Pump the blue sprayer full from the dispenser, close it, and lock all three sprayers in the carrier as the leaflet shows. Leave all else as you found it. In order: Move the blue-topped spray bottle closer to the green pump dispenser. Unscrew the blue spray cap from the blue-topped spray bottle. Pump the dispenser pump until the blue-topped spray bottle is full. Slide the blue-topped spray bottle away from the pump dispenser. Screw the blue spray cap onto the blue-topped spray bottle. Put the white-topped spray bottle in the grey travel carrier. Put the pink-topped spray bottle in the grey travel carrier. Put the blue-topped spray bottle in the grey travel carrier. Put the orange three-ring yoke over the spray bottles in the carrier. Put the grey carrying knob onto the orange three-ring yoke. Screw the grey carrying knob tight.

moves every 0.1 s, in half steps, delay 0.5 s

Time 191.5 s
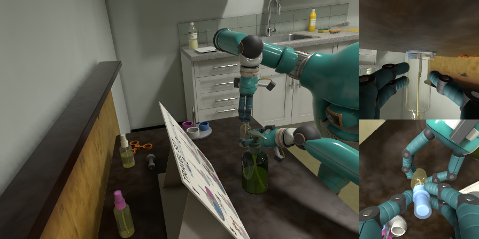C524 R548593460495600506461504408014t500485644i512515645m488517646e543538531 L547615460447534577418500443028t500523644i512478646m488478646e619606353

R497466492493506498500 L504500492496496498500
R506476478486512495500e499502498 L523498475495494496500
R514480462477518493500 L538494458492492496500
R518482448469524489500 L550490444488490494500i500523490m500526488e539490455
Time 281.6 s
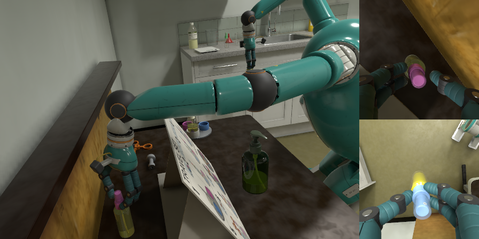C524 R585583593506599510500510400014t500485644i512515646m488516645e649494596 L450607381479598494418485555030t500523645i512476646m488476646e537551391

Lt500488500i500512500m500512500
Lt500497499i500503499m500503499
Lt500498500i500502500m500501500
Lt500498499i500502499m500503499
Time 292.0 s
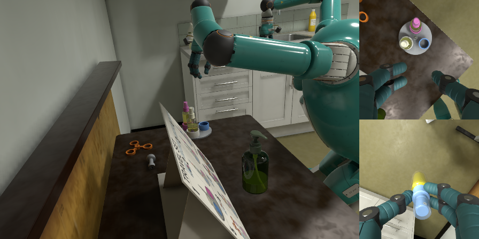C524 R611571609500600500420500440014t500485644i512515646m488516645e685507605 L516564507496599511571495570035t500527645i512474646m488475646e524531430

B500498511
B500497520
B500496529
L500500500 B500495537
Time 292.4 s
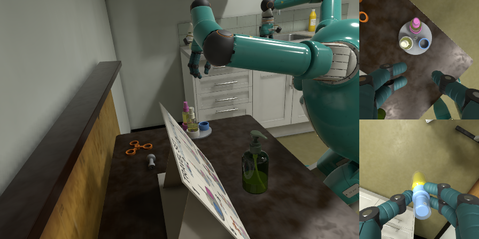C524 R611572609500600500420500440014t500485644i512515646m488516645e686507604 L516564507496599512571495570035t500527645i512474646m488475646e524531430

B500493545
B500492552
B500491559
B500490564
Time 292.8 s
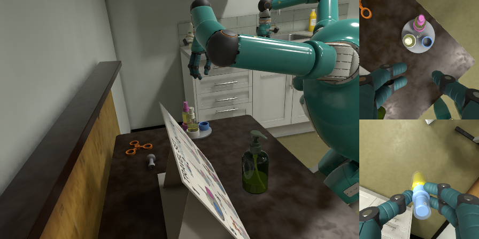C524 R605572608500600500424500435014t500485644i512515646m488516645e680507607 L516564501496599511567495574035t500527645i512474646m488475646e528531424

B500489569
B500489574
B500488577
B500488580
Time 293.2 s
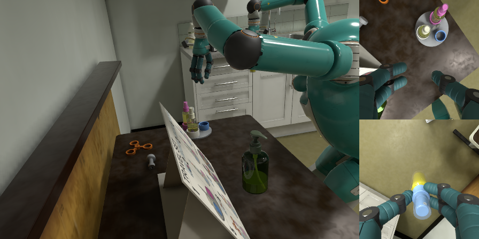C524 R588572603500600500434500424014t500485644i512515646m488516645e661507614 L516564484494599511555495583035t500527645i512474646m488475646e539531410

B501487583
B501487583
B500487582
B500488582
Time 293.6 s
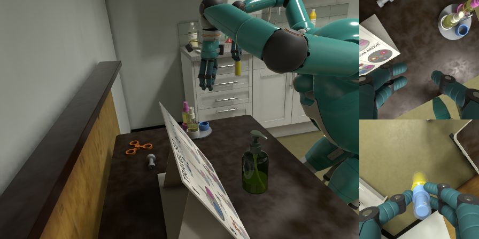C524 R565572591500600500452500412014t500485644i512515646m488516645e635507618 L521564460492599509536494593035t500527645i512474646m488475646e560531392

B500488580
B501489576
B501489572
B500489568
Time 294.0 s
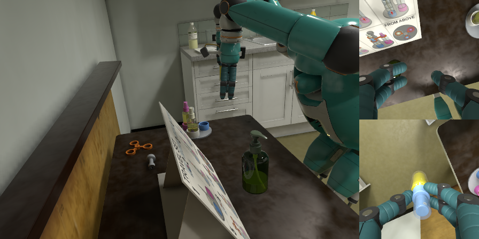C524 R543572573500600500476500403014t500485644i512515646m488516645e604507616 L532564435490599507512494599035t500527645i512474646m488475646e587531379

B500490563
B500492557
B500493550
B500494542
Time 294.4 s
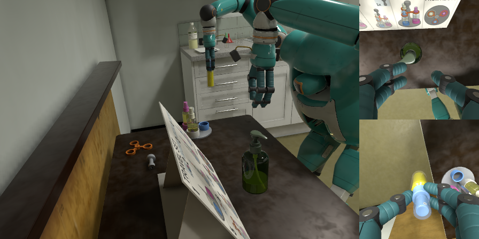C524 R527572551500600500499500400014t500485644i512515646m488516645e576507607 L549564414488599504489494599035t500527645i512474646m488475646e615531372

B500494534
B500496526
B500497517
B500499508
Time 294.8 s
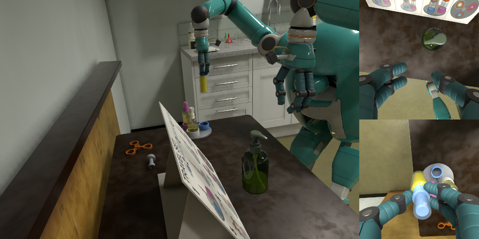C524 R519572533500600500516500401014t500485644i512515646m488516645e557507597 L564564402488599502472494596035t500527645i512474646m488475646e636531372

hold
hold
hold
hold
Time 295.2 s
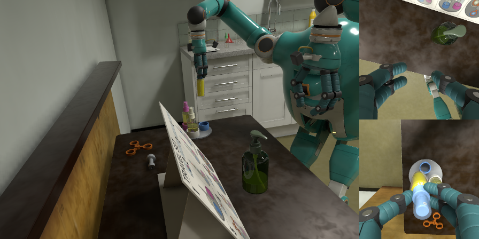C524 R516572524500600500524500403014t500485644i512515646m488516645e549507591 L571564397488599501464495593035t500527645i512474646m488475646e646531373

R501506494499498498500
R502518486498496497500
R502538483496496495500
R501556484496496495500
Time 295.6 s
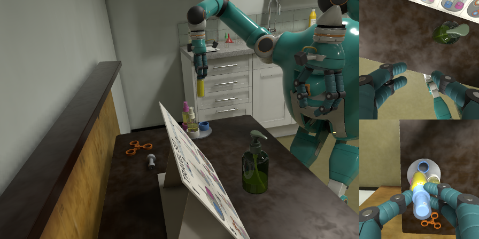C524 R516572523500600500524500403014t500485644i512515646m488516645e549507590 L572564397488599501464495593035t500527645i512474646m488475646e646531373

R501572492
R500580497500498500500
R499580498
R499574498
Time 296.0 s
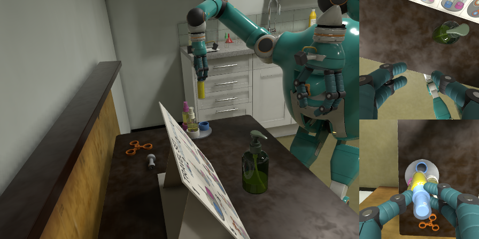C524 R516576521502600499526498404014t500485644i512515646m488516645e546509590 L572564397488599501464495593035t500527645i512474646m488475646e646531373

R500556500
R498536501
R500516500
hold
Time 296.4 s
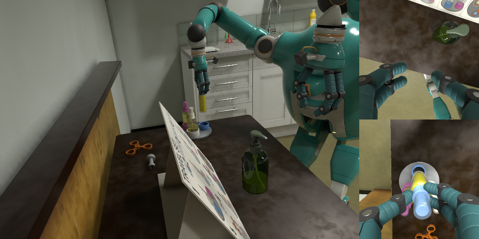C524 R516592520503600498528497404014t500485644i512515646m488516645e541514588 L572564397488599501464495593035t500527645i512474646m488475646e646531373

hold
hold
R500500500
R500504500
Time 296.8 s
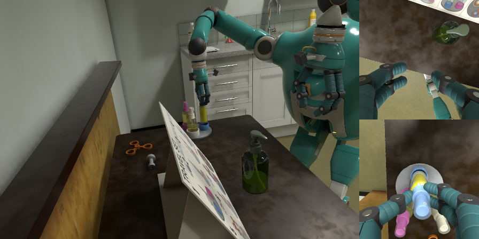C524 R516601520503600498528497404014t500485644i512515646m488516645e538518588 L572564397488599501464495593035t500527645i512474646m488475646e646531373

R500506500
R500510500
R500512500
R500510500
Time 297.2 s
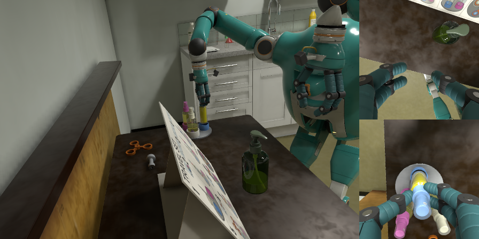C524 R516601520503600498528497404014t500485644i512515646m488516645e538517588 L572564397488599501464495593035t500527645i512474646m488475646e646531373

R500510500498500501500
R500510500
R500512500
R500512500
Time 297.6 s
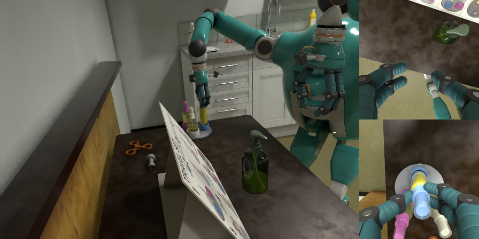C524 R516603520503600498528497404014t500485644i512515646m488516645e537519588 L572564397488599501464495593035t500527645i512474646m488475646e646531373

R500510500
R500510500
R500512500
R500512500
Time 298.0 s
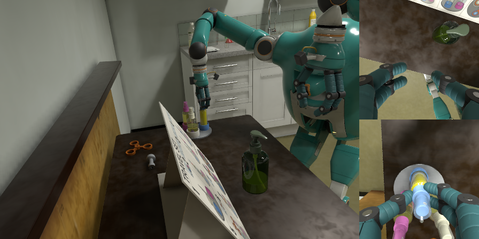C524 R516605520503600497528497404014t500485644i512515646m488516645e536519588 L572564397488599501464495593035t500527645i512474646m488475646e646531373

R500510500
R500506500
R500506500
R500500500i500478489m500474487
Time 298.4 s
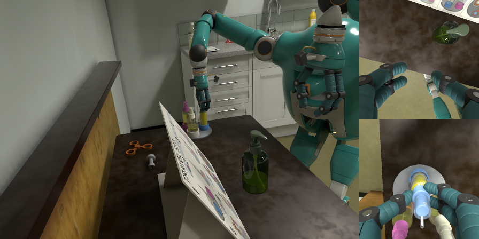C524 R516608520503600497528497404014t500485644i512515646m488516645e535521588 L572564397488599501464495593035t500527645i512474646m488475646e646531373

hold
hold
hold
hold
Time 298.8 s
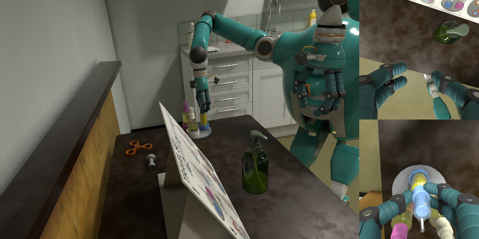C524 R516609520503600497528496404014t500485644i512514645m488516645e535522588 L572564397488599501464495593035t500527645i512474646m488475646e646531373

R500500500
Rt500515494i500487495m500485494
Rt500501500i500499500m500498500
Rt500499500i500501500m500501500
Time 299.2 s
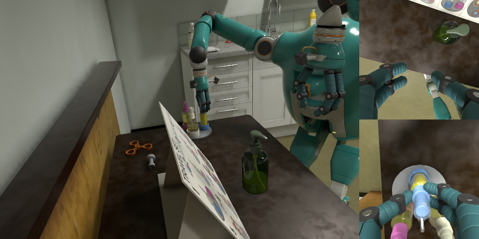C524 R516609520503600497528497404014t500485644i512514645m488516645e535521588 L572564397488599501464495593035t500527645i512474646m488475646e646531373

Rt500498500i500503500m500503500
Rt500497500i500503500m500503500
Rt500493500i500508500m500506500
Rt500492500i500510500m500508500
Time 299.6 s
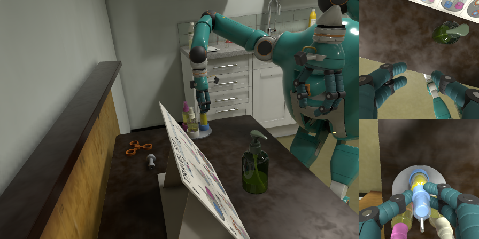C524 R516609520503600497528497404015t500483644i512515646m488517646e535521588 L572564397488599501464495593035t500527645i512474646m488475646e646531373

hold
Rt500497501i500504501m500503501
hold
hold
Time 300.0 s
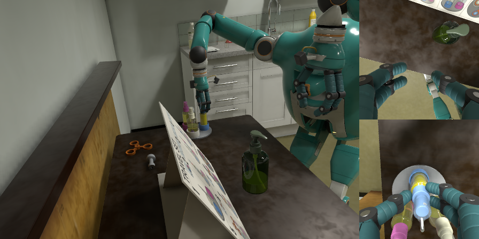C524 R516609520503600497528497404023t500479645i512519646m488520646e535521588 L572564397488599501464495593035t500527645i512474646m488475646e646531373

hold
R500490500
R500472500
R502452499
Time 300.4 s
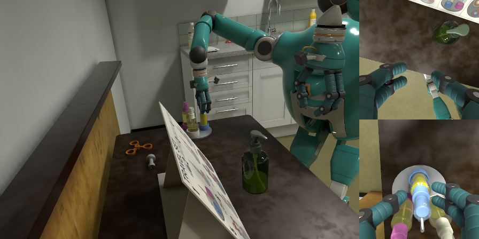C524 R516609520503600497528497404036t500473645i512526647m488526647e535521588 L572564397488599501464495593035t500527645i512474646m488475646e646531373

R502432499
R503432500
R500446500t500499500
R500468500
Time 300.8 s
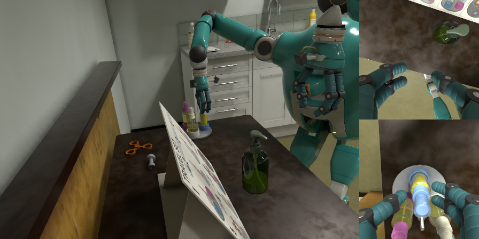C524 R516606520503600497528497404036t500473645i512526647m488526647e536520588 L572564397488599501464495593035t500527645i512474646m488475646e646531373

hold
hold
R500500500
hold
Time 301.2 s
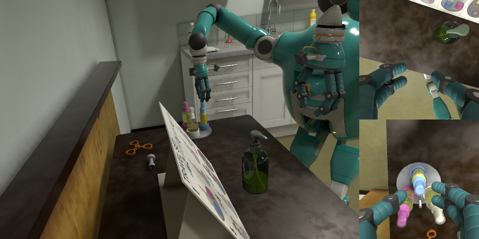C524 R517593520502600497528497404036t500473645i512526647m488526647e541513588 L572564397488599501464495593035t500527645i512474646m488475646e646531373

Rt500498500i500502500m500502500
Rt500488504i500512503m500512503
Rt500474504i500526503m500526503
Rt500462502i500539501m500541501
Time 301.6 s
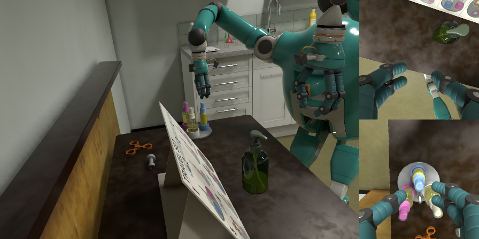C524 R517591520503600497528497404037t500473646i512526647m488526647e542512588 L572564397488599501464495593035t500527645i512474646m488475646e646531373

Rt500465497i500537497m500534498
Rt500477496i500525496m500525496
Rt500487496
hold
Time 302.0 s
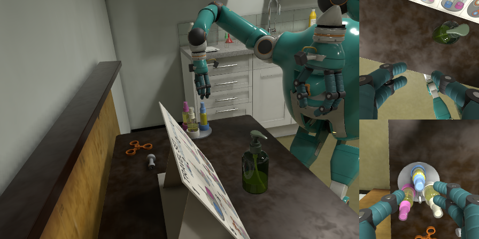C524 R517591520503600497528497404058t500462649i512537650m488536650e542512588 L572564397488599501464495593035t500527645i512474646m488475646e646531373

hold
Rt500499500
R494500499500496500500t500502500i500499500m500499500
R489498499500488500500t500509503i500494502m500494502
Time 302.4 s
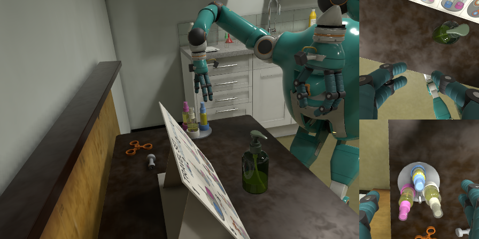C524 R517591520503600497528497404126t500428646i512572647m488572647e542512588 L572564397488599501464495593035t500527645i512474646m488475646e646531373

R476494498501474502500t500505500i500495500m500496500
R461490495501458502500t500503499m500496499
R448490492501444502500t500501499i500498499
R440492491501432502500t500502499i500497499m500497499
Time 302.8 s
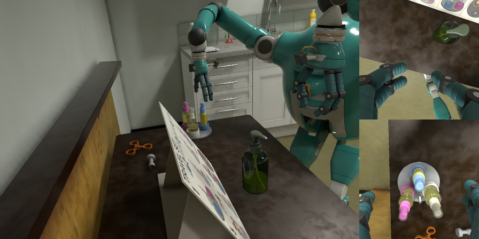C524 R516591520503600497529497404126t500425646i512573647m488573647e542513588 L572564397488599501464495593035t500527645i512474646m488475646e646531373

R436496489501428502500t500503500i500496500m500496500
R437502487501428502500t500504500i500496500m500495500e448590482
R439506486500428503500t500503500i500495500m500495500e454578470
R441508482500426503500t500503500m500495500e459568463
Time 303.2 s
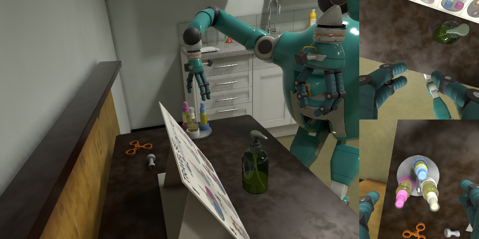C524 R508589518502600498555497417120t500431646i512568647m488568647e536520588 L572564397488599501464495593035t500527645i512474646m488475646e646531373

R443516481501426502500t500503500i500496500m500495500
R441518479502426503500t500503500i500496500m500495500
R443524475502426503500t500509500i500496500m500495500
R445528474500426503500t500503500i500495500m500495500
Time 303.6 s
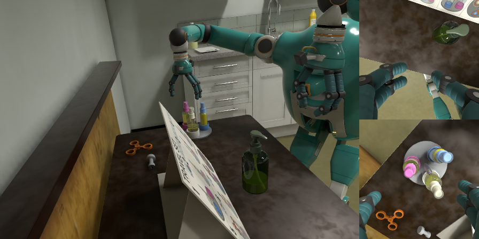C524 R495589515502600498590497458111t500435646i512563647m488563647e525538584 L572564397488599501464495593035t500527645i512474646m488475646e646531373

R447534473500426503500t500509500i500495500m500495500
R448538472501426502500t500501500i500495500m500495500
R451542469501426502500t500508500i500495500m500495500
R452548466500426503500t500501500i500495500m500495500
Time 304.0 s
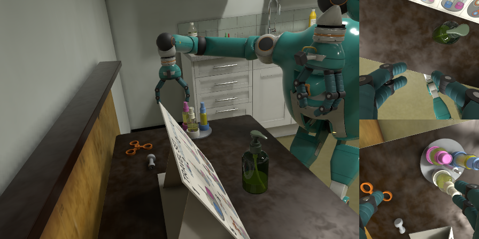C524 R482593510502600499599498511101t500440646i512558647m488557647e518551574 L572564397488599501464495593035t500527645i512474646m488475646e646531373

R452552466500426503500t500508499i500495500m500495500
R453558465501426502500t500503500i500495500m500495500
R456558463501428502500t500508498i500495500m500495499
R462556464500434503500t500503499i500495499m500495498
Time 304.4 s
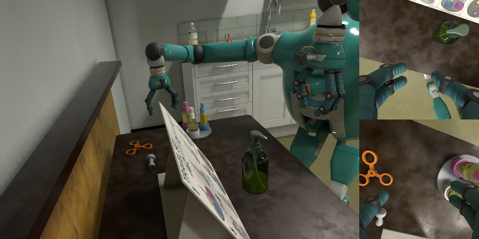C524 R471601504502600500579499562089t500445646i512552647m488551647e513558563 L572564397488599501464495593035t500527645i512474646m488475646e646531373

R470548470500446503500t500507495i500495497m500495495
R477536480501462502500t500503498i500495495m500495494
R487520490501478502500t500504497i500496495m500497496
R494508495500490503500t500505498i500498500m500498500
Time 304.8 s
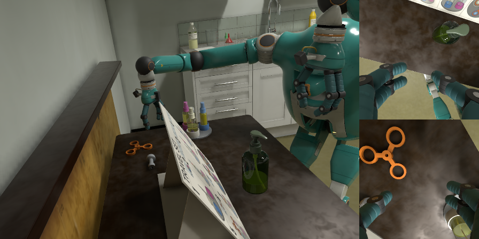C524 R461613496501600501535499594078t500452645i512547647m488546646e511563550 L572564397488599501464495593035t500527645i512474646m488475646e646531373

Rt500510497i500495501m500495501
Rt500501500i500499500m500499500
Rt500502501i500496498m500497499
R500502500t500497497i500499493m500500494
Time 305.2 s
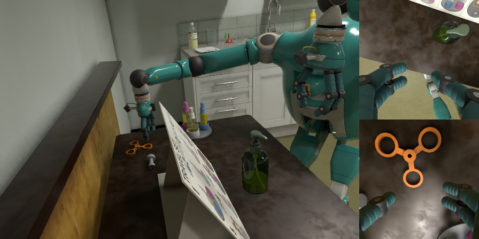C524 R456621491500600501506499600065t500458642i512540642m488539641e510566542 L572564397488599501464495593035t500527645i512474646m488475646e646531373

R499506498t500501497i500502500m500502500
R498514497t500503498i500499500m500499500
R495522496500498500500t500500497i500497493m500497494
R494528495t500501495i500497493m500496493
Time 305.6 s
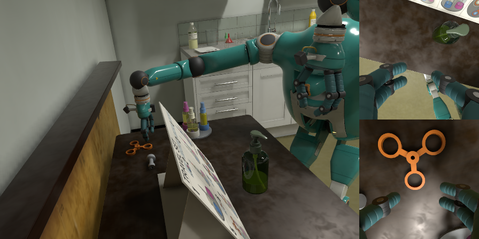C524 R456621491499600501505499600057t500463641i512537642m488537641e510566542 L572564397488599501464495593035t500527645i512474646m488475646e646531373

R492532496500498500500t500500494i500498493m500498493
R492532496t500502495i500498496m500499496
R495532496
R496530498t500502497
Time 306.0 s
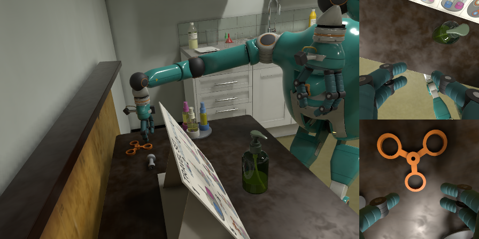C524 R455624490500600501504500600054t500465638i512536639m488535639e511567541 L572564397488599501464495593035t500527645i512474646m488475646e646531373

R499528498t500502501i500499499m500498499
R500522500t500504501i500496498m500495498
R500514500t500501500i500501500m500499500
R498510501t500499499i500501500m500501500
